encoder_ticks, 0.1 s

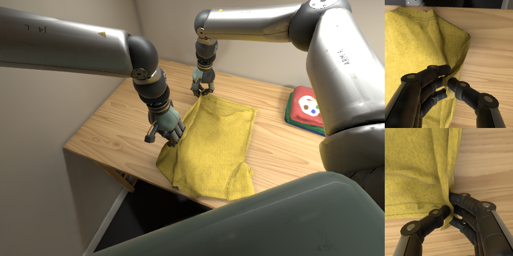R joints 101 28 -116 72 -70 11 84, 656 -245 59, 8 -2 -100, 63 77 4, 0, tips 0 -6 143, 23 6 145, 0 12 147, -23 6 145. L joints 115 6 -114 107 -58 21 62, 429 -45 112, -7 -8 -99, 63 77 -11, 0, tips 0 7 142, 23 -6 144, 0 -11 146, -23 -7 144. Torso joints 661. Base. Head -18 55. Camera 124 -24 596, 54 -18 -82, -31 -95 0
3196,2370,723,2868,1256,2178,3004,0,0,-6,143,23,6,145,0,12,147,-23,6,145,3354,2118,754,3260,1392,2285,2750,0,0,7,142,23,-6,144,0,-11,146,-23,-7,144,661,0,0,2048,1843,2673

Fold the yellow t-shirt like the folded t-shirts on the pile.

3196,2375,723,2871,1256,2178,3002,0,0,-1,140,23,4,144,0,3,144,-23,5,145,3352,2113,760,3262,1391,2283,2758,1,0,3,140,23,-6,144,0,-5,144,-23,-6,144,661,0,0,2048,1844,2673
